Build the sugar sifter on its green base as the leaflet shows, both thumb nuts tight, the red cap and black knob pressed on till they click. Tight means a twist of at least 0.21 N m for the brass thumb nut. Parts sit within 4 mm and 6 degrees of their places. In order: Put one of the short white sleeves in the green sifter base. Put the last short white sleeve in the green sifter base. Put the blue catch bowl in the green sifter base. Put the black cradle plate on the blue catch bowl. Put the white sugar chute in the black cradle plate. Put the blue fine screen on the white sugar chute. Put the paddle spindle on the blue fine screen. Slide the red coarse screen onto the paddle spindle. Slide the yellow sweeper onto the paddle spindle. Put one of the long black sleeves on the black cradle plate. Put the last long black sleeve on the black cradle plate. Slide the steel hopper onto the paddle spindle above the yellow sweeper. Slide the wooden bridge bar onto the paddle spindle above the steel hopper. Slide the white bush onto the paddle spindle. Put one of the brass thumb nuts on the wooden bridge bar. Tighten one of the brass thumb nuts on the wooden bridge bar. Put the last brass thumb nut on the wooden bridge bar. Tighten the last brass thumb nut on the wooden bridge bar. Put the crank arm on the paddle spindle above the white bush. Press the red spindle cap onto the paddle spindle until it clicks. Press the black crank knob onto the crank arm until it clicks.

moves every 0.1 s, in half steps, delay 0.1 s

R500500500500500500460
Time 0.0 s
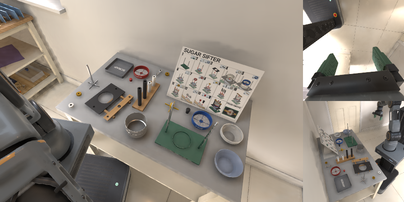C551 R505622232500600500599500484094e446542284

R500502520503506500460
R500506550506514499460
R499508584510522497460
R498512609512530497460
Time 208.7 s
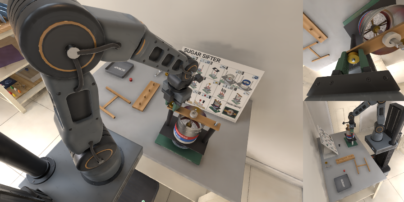C551 R531626345501600500559499419028e474531303

R500500500502536501500
R500500500502534501500
R500500500500534500500
R500500500500534500500
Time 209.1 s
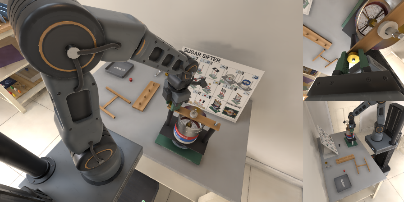C551 R531626345501600500535500406028e474531303

R501500498500536500500
R501500498500536500500
R500500500500534500500
R500500500500534500500
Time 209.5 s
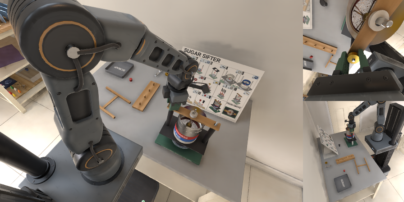C551 R531626345501600500509500400027e474531303

R500500500500536500500
R500500500500536500500
R500500500500534500500
R500500500500534500500
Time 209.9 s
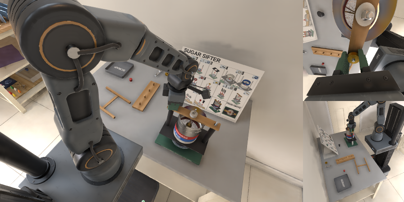C551 R531626345501600500485500401027e474531303

R500500500500530500500
R500500500500522500500
R500500500500516500500
R500500500500514500500
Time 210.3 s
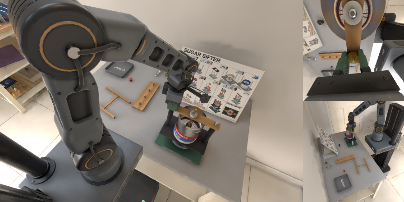C551 R531626345501600500467500406027e474531303

R500500500500498500500
hold
hold
hold
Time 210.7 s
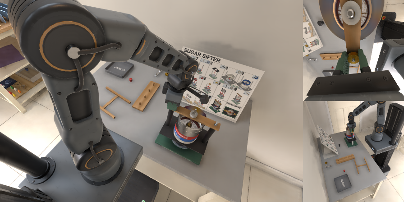C551 R531626345501600500466500406027e474531303

hold
R500500500500498500521
hold
hold
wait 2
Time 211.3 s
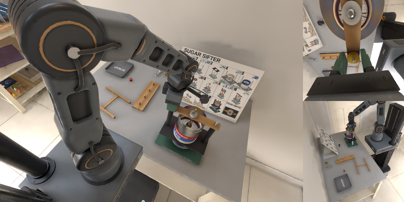C551 R531626345501600500466500406042e474531303

hold
R500496500
R500474500
R500448500
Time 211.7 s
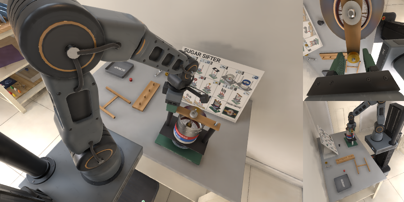C551 R531624345501600500467500406048e473531302

R500440500
R500446500
R500468500
R500488500
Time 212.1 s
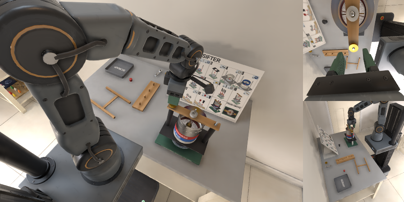C551 R531613345501600500467501406048e468530299

hold
hold
hold
B509500500
B523500499
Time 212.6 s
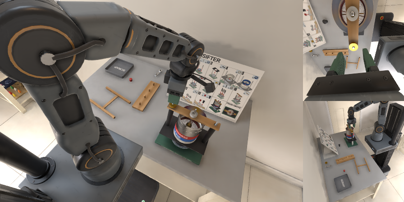C551 R531613345501600500467500406048e468530299

B534500499
B536500500
B528500500
B513500500
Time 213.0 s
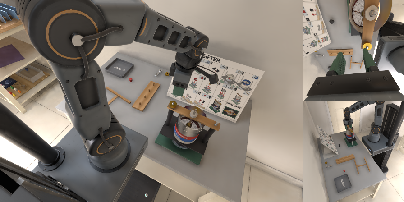C551 R537613357501600500466500406048e474530311

hold
hold
hold
hold
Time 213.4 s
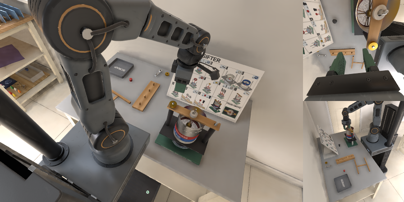C551 R539613359501600500466500406048e476530313

hold
R493514522
R486530552
R478542576
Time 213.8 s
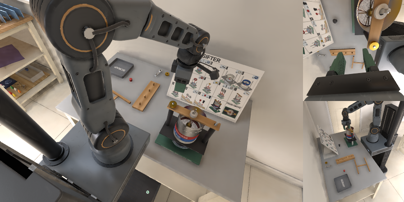C551 R538615363501600500466500406048e478530316

R473552590
R472558597
R473558600
R474558601501498498500
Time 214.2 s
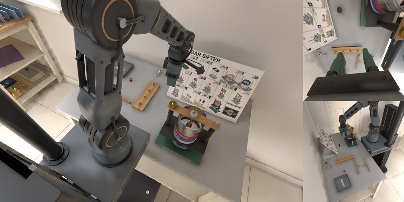C551 R533625380501600500466500406048e485532325

R480560600501496496500
R489560602499494494500
R496560602499492492500
R504562601498488489500
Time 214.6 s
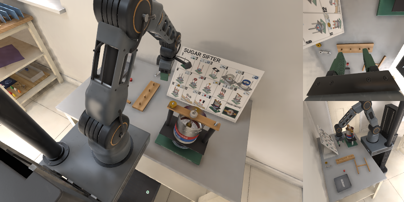C551 R529638402503600499469500405048e492539344

R510562600500484487500
R520562600499482484500
R528564599497480480500
R534564598498478479500
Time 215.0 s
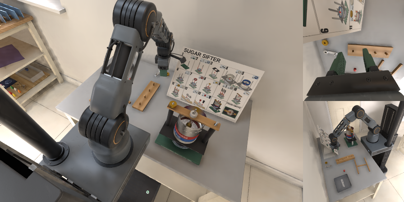C551 R532653427515599497481500402048e497559367

R535562596498478479500
R535558594500478477500
R533556590501478478500
R526544572502482484500
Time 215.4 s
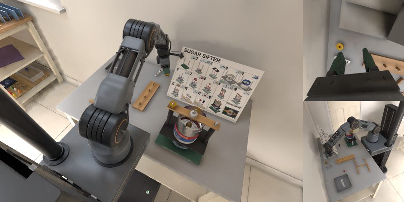C551 R538665446529596498496500400048e498575378

R519532552501488488500
R512514527503494492500
R506504509502498497500
hold
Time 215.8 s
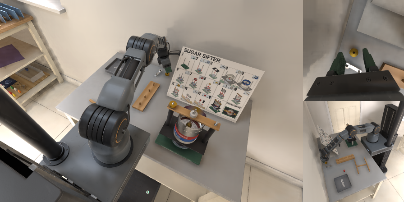C551 R542673458537593502505500400048e498591384

hold
R503526500
R504550498
R503556500
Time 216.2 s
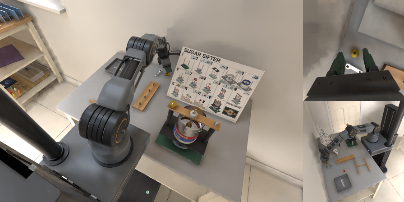C551 R543675458538593502505500400048e499593384

R502544501
R500524500
hold
R500500500
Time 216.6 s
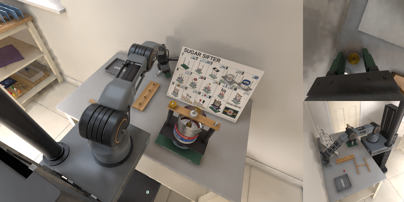C551 R543684458538593502505500400048e499600385

R500500500
R500500500500500500460
R500498500500500500460
R500500500500500500460
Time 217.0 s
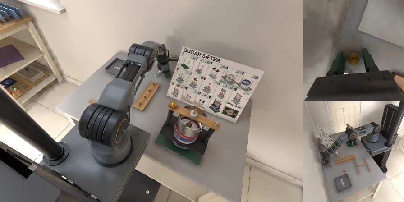C551 R543684458538593502505500400048e499600385

hold
R500500500500500500460
hold
hold
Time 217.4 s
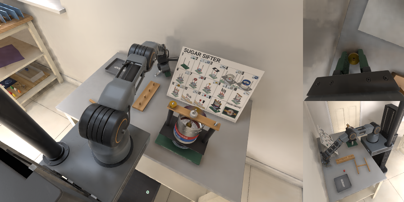C551 R543684458538593502505500400027e499600385

hold
R500496500
R497474498
R492452494
R484450488
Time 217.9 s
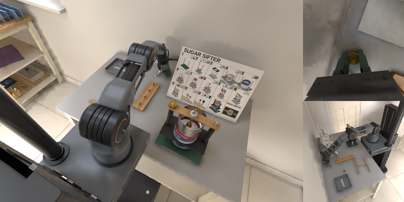C551 R543682458538593502505500400027e499598385

R476458479500498500500
R468452463500494500500
R464436448500488500500
R469428434499478502500
